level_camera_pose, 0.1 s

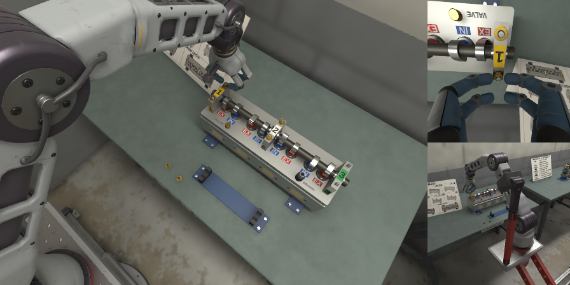R 39 580 480, 12 98 16, -81 1 58, 16, tips 18 -16 131, 18 16 130, -18 16 131, -18 -16 131. Base. Camera 1639, -1 91 42, 100 1 0
R510645370512598516419501558016t500500500i500500500m500500500r500500500 B500500500

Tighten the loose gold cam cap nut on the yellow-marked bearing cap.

R508646371504598519402501518009t500503500i500495500m500495500r500505500
